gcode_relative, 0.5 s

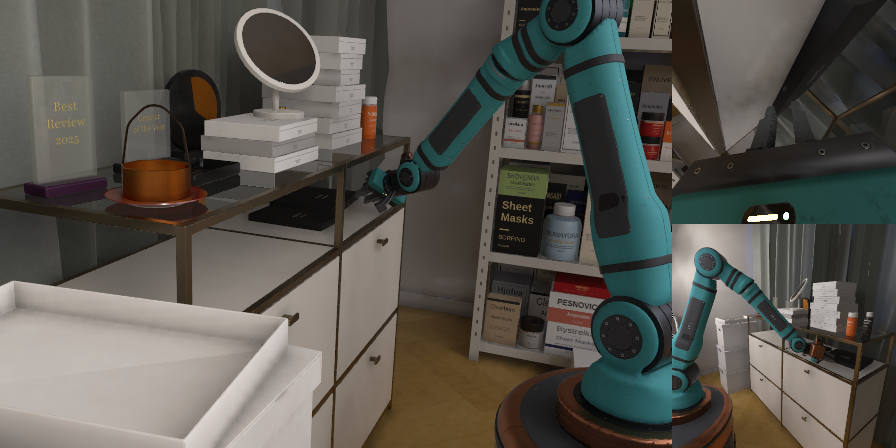R 752 -440 39, 78 -47 -42, 63 55 55, 22. Camera 204 1258 416, 33 -91 -25, -93 -36 4

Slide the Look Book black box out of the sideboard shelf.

G91 G1 X22.0 Y-1.6 Z-11.5
